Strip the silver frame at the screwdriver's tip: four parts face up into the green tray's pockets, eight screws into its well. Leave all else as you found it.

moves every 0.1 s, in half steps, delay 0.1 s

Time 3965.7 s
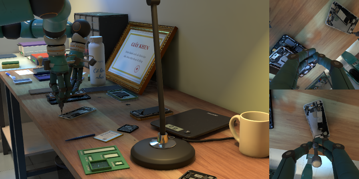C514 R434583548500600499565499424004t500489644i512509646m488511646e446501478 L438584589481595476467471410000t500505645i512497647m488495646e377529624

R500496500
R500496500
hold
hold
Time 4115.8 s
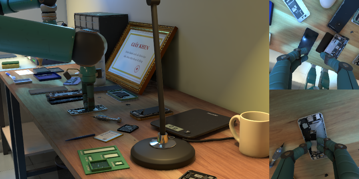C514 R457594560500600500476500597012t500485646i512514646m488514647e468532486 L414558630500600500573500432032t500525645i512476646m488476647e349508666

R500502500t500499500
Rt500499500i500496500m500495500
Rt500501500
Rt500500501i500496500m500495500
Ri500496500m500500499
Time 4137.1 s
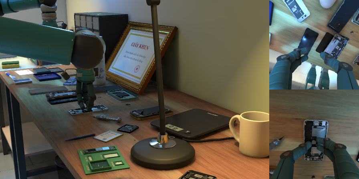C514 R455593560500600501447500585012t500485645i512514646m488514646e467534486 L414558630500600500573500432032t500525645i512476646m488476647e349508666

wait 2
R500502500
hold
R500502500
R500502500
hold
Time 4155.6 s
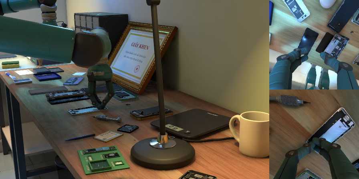C514 R467593563500600500404500528000t500495645i512503646m488503646e467534489 L414558630500600500573500432032t500525645i512476646m488476647e349508666

R486502502i500499499m500499499
R486502502
R486500500t500504499i500497499m500497499
R488500500t500503499i500498499m500498499
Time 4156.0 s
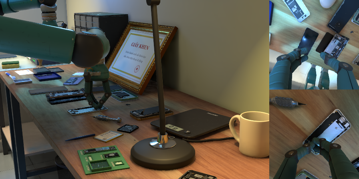C514 R464593564500600500404500528000t500494645i512504646m488504646e467534489 L414558630500600500573500432032t500525645i512476646m488476647e349508666

R488502502
R486502502t500502499
R486500500
R488500500
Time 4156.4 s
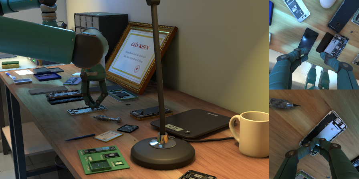C514 R461593564500600500404500528000t500495645i512503646m488504646e467534490 L414558630500600500573500432032t500525645i512476646m488476647e349508666

R488502502
R488502502
hold
hold
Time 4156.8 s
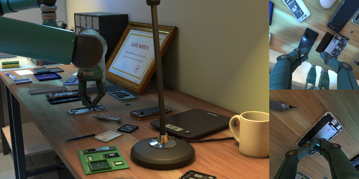C514 R459593564500600500404500528000t500495645i512503646m488504646e467535490 L414558630500600500573500432032t500525645i512476646m488476647e349508666

hold
R500486502
R503474506500500498500
R507464519
R507462529500500500500
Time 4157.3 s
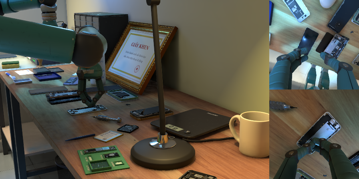C514 R459590565500600500404500528000t500495645i512503646m488503646e467533491 L414558630500600500573500432032t500525645i512476646m488476647e349508666

R507464533
R507472527
R505484515
hold
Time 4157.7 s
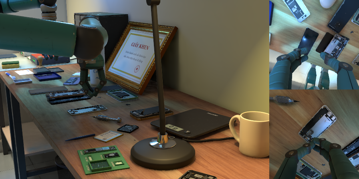C514 R460583571500600500404500528000t500495645i512503646m488503646e467530497 L414558630500600500573500432032t500525645i512476646m488476647e349508666

hold
hold
R500500498500516500500
R497500496500532500500
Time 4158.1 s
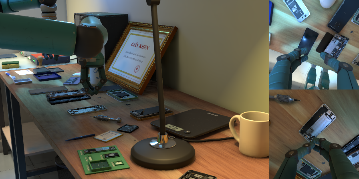C514 R461583571500600500404500529000t500495645i512503646m488503646e467529497 L414558630500600500573500432032t500525645i512476646m488476647e349508666

R497500494500536500500
R497498494500536500500
R497498496500538500500
R497500496500538500500
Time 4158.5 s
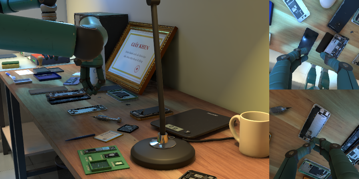C514 R460582570500600500418500557000t500495645i512503646m488503646e467530496 L414558630500600500573500432032t500525645i512476646m488476647e349508666

R495500497500536500500
R495498497500536500500
R497498496500536500500
R497498494500536500500
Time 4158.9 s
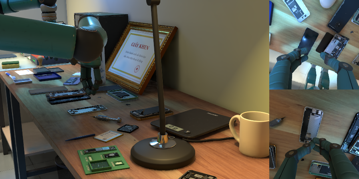C514 R459582570500600500434500575000t500495645i512503646m488503646e466531496 L414558630500600500573500432032t500525645i512476646m488476647e349508666

R497498494500538500500
R495500497500538500500
R495500497500536500500
R495500497500536500500
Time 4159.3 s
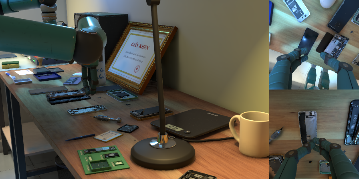C514 R458582568500600500460500592000t500495645i512503646m488503646e466533495 L414558630500600500573500432032t500525645i512476646m488476647e349508666

R497498496500538500500e501498496
R497498496500536500500
R497498496500536498500
R495500497500536500500
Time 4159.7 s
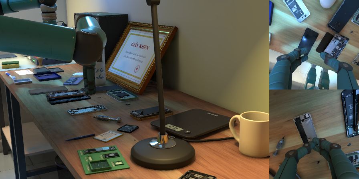C514 R458581568501600500486500599000t500495645i512503646m488503646e466533495 L414558630500600500573500432032t500525645i512476646m488476647e349508666

R495498497500538500500
R497498494500538500500
R497500494500536500500
R497500496500536500500e503490495
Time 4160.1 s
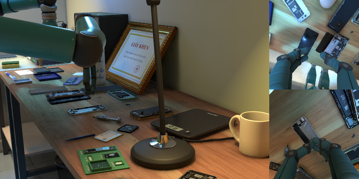C514 R457581567500600500511500599000t500495645i512503646m488503646e466534494 L414558630500600500573500432032t500525645i512476646m488476647e349508666

R495498497500536500500e505478495
R495498497500538500500
R497498496502538500500
R497500496500536500500
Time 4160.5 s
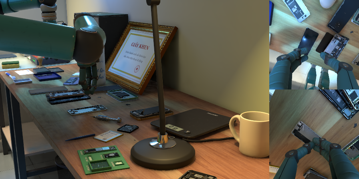C514 R456581566500600500541500591000t500495645i512503646m488503646e467532493 L414558630500600500573500432032t500525645i512476646m488476647e349508666

R497498496500536500500
R495498497500536500500
R497498494500538500500
R497500494500538500500
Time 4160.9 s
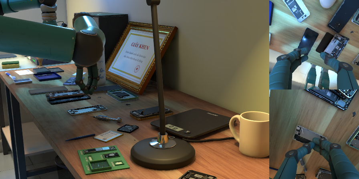C514 R455580565500600500564500577000t500495645i512503646m488503646e466534492 L414558630500600500573500432032t500525645i512476646m488476647e349508666

R497500496500536500500e502498498
R497500496500536498500e506486497
R497498496500536498500e505478495
R495498497500536500500
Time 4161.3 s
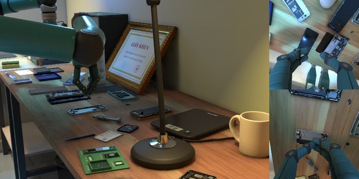C514 R455580564501600500582500557000t500495645i512503646m488503646e467532492 L414558630500600500573500432032t500525645i512476646m488476647e349508666

R495498497500538500500
R495502495500538500500
R497500496500536500500
R497500496500536500500
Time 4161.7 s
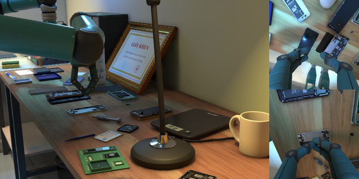C514 R454580563501600500595500532000t500495645i512503646m488503646e467532491 L414558630500600500573500432032t500525645i512476646m488476647e349508666

R497500496500536500500
R497500496500538500500
R495500497500538500500e501500496
R495500497502536500500
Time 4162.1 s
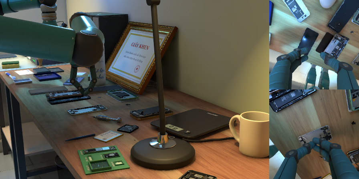C514 R453580563500600500600500505000t500495645i512503646m488503646e467533491 L414558630500600500573500432032t500525645i512476646m488476647e349508666

R497498496502536500500
R495500493500534500500e503490493
R480506475500522500500e507480479
R465510457
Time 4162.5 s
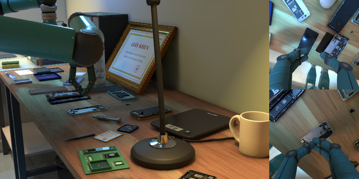C514 R451581560501600500598499482000t500495645i512503646m488503646e468531488 L414558630500600500573500432032t500525645i512476646m488476647e349508666

R462514454500502500500
R468514465
R483508481
hold
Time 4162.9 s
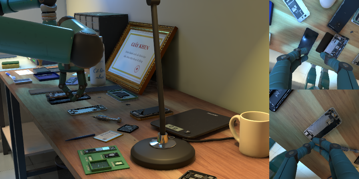C514 R445583552501600500598499481000t500495645i512503646m488503646e468533482 L414558630500600500573500432032t500525645i512476646m488476647e349508666

R500500500
hold
R500502502e503510506 Le502510502
R502510512498498500500
R504520524
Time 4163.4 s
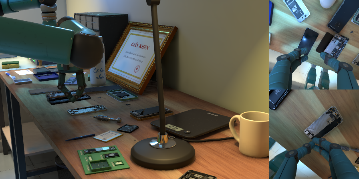C514 R445583553501600500598499481000t500495645i512503646m488503646e468534482 L414558630500600500573500432032t500525645i512476646m488476647e349509666

R506522534500496500500
R503528530500496500500
R502526522
R502522514502498500500
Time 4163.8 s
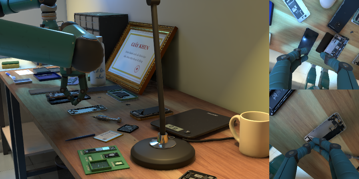C514 R445589559500600499599500484000t500495645i512503646m488503646e467537489 L414558630500600500573500432032t500525645i512476646m488476647e349509666

R501520506
R500518500
R500510500
hold
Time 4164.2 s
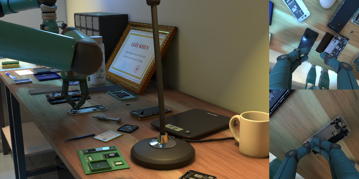C514 R445593560500600500599500484000t500495645i512503646m488503646e466539489 L414558630500600500573500432032t500525645i512476646m488476647e349509666

R500500500
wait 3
R500502500
hold
R500502500
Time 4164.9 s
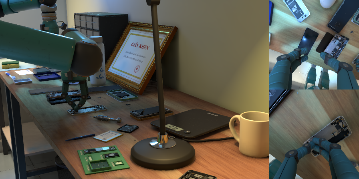C514 R446593560500600500599500484000t500495645i512503646m488503646e466540489 L414558630500600500573500432032t500525645i512476646m488476647e349509666

hold
R500502500
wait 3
R502502500
R506502499
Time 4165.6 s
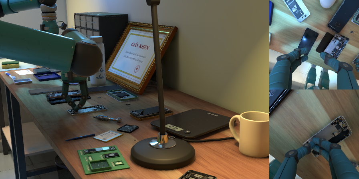C514 R446593560500600500599500484000t500495645i512503646m488504646e466540489 L414558630500600500573500432032t500525645i512476646m488476647e349509666

R512500496
R513500496
R513502496
R512502496
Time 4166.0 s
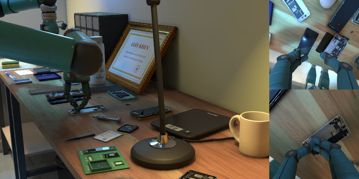C514 R448593559500600500599500484000t500495645i512503646m488503646e466539488 L414558630500600500573500432032t500525645i512476646m488476647e349509666

R512502496
R513500496498502500500
R513500494
R513502496500500500500
